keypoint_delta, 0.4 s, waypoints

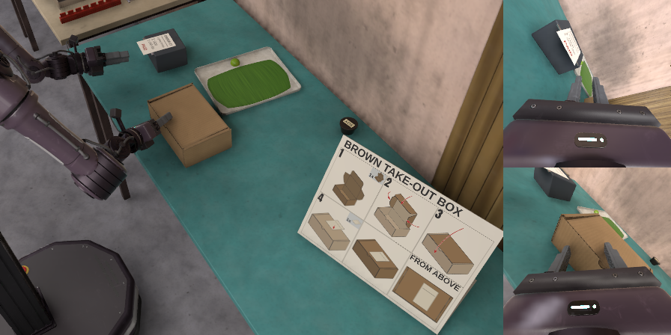R -275 1185 1179, 46 27 85, 77 -60 -22, 65. L -409 1149 1430, 93 10 35, 24 -89 -40, 20. Base. Camera 1254, 0 77 64, 100 0 0

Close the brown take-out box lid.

R501500500502499499496505501 L497512531492501525497508503 B500500500
